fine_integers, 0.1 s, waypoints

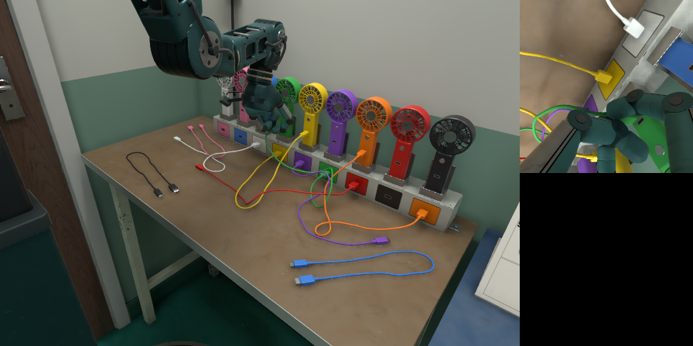R 492 87 96, 39 -2 -92, 92 0 39, 15, tips 0 29 105, 8 5 133, -8 5 132. Base. Camera -111 -419 439, 64 58 -50, 68 -73 1
49243,8734,9582,19968,19907,3870,1547,0,2942,10472,830,479,13282,-789,455,13248,0,0,0

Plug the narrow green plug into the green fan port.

49800,8742,9619,19833,19793,3918,65,0,2949,10464,-138,-87,12444,465,-247,12036,30,0,-5
